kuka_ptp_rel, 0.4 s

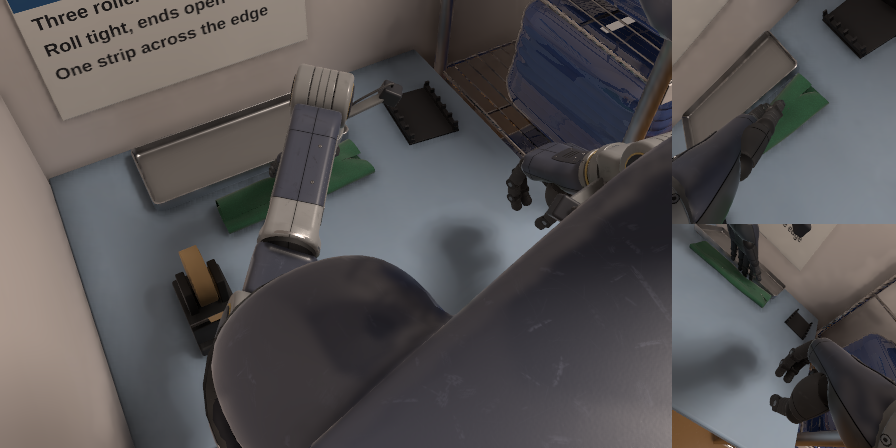R joints -1 -21 8 132 10 -70 -10, 357 -209 938, 9 0 -100, 99 8 9, 24, tips 15 28 125, 24 66 125, 6 66 125, -10 40 66, -21 39 59. L joints -5 43 -35 64 14 -87 35, 542 10 890, -34 0 -94, -94 1 34, 28, tips 55 -104 75, 27 -144 97, 4 -150 106, -17 -145 97, -40 -123 85. Torso joints 660. Base. Camera -54 265 1643, 57 -25 -78, -44 -90 -3

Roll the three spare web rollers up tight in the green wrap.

R: GRIP(23.4)
L: PTP_REL {A1 0.78, A2 -2.72, A3 -0.47, A4 5.74, A5 -1.13, A6 -3.06, A7 1.07}
L: GRIP(28.0)
L: SET_middle({middle_x 0.0, middle_y -2.5, middle_z -2.9})
